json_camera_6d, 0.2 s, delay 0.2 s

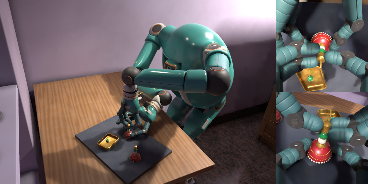R -38 167 978, -69 59 -42, -72 -53 44, 46, tips 0 -25 146, 12 57 146, -12 19 146. L -35 145 966, -4 87 49, 68 39 -62, 6, tips 0 12 128, 12 -11 129, -12 -12 130. Base. Camera 663, 4 -87 -49
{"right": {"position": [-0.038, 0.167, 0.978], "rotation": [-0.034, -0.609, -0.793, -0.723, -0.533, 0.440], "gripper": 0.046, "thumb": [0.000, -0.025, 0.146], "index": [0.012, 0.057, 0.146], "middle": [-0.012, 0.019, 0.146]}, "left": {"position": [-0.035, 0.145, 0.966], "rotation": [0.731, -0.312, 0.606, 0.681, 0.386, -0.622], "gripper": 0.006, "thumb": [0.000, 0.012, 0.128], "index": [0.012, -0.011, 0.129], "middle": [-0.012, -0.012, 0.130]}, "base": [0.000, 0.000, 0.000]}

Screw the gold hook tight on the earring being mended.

{"right": {"position": [-0.038, 0.167, 0.979], "rotation": [-0.035, -0.607, -0.794, -0.723, -0.533, 0.440], "gripper": 0.031, "thumb": [0.000, -0.020, 0.145], "index": [0.012, 0.058, 0.146], "middle": [-0.012, 0.013, 0.144]}, "left": {"position": [-0.034, 0.147, 0.961], "rotation": [0.989, 0.104, -0.108, -0.145, 0.483, -0.863], "gripper": 0.000, "thumb": [0.000, 0.009, 0.127], "index": [0.012, -0.008, 0.129], "middle": [-0.012, -0.008, 0.128]}, "base": [0.000, 0.000, 0.000]}
